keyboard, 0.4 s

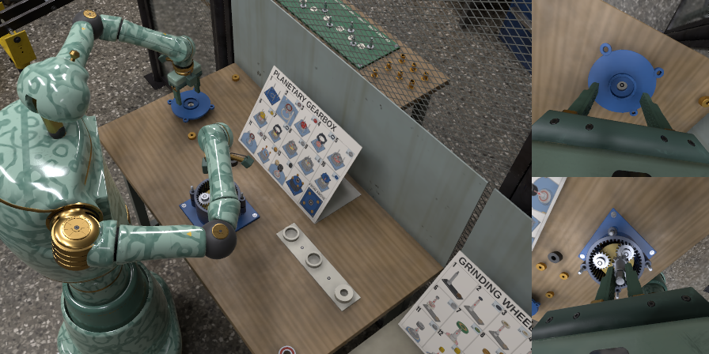R -131 1349 990, 1 100 0, 1 0 -100, 18. L -274 1437 1447, 0 100 0, 70 0 71, 74. Base. Camera 1511, 0 80 60, 100 0 0

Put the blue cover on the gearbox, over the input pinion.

R> a15 f5 w14 q1 x9
